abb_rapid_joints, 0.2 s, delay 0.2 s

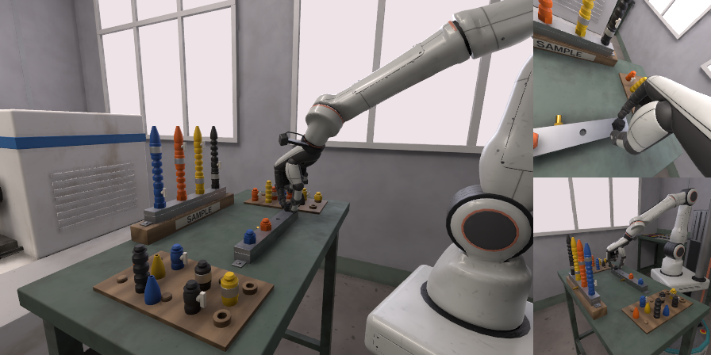R joints -13 -16 134 -42 37 41, 509 58 873, 0 -1 -100, 97 -25 0, 17, tips 21 38 176, 22 90 178, 9 62 102, -14 57 90, -31 58 80. Torso joints 352. Base. Camera -11 609 1108, 73 -65 -20, -66 -75 1
MoveAbsJ [-13.0,-15.7,133.9,-41.8,37.4,41.1], vmax, fine, tool0;
g_MoveTo 17.1;
Set_thumb [21.3,37.9,175.8];
Set_index [22.2,90.3,178.0];
Set_middle [9.4,62.4,102.4];
Set_ring [-13.6,57.2,89.7];
Set_little [-30.8,57.7,80.5];
Set_torso [351.6];
Set_base [0.0,0.0,0.0];

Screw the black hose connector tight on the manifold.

g_MoveTo 14.4;
Set_thumb [21.2,38.2,176.4];
Set_index [22.0,87.0,178.0];
Set_middle [9.2,61.4,105.0];
Set_ring [-14.6,57.2,94.3];
Set_little [-29.8,55.7,84.9];
